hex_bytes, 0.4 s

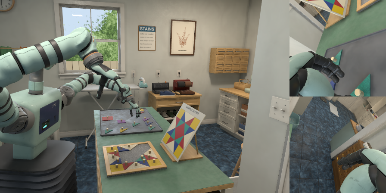R -108 160 655, 0 100 0, 91 0 -42, 81, tips 13 -10 103, 18 89 104, 3 90 105. L -68 482 1426, 0 100 0, -82 0 57, 33, tips 13 -16 104, 20 -62 106, 6 -62 105. Base. Camera 1447, 0 23 97, 100 -1 0

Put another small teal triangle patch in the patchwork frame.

80080080080080080000080080080080080080080080080080480F894800800800B3B8017B88007FC84A7FD801844801800800800
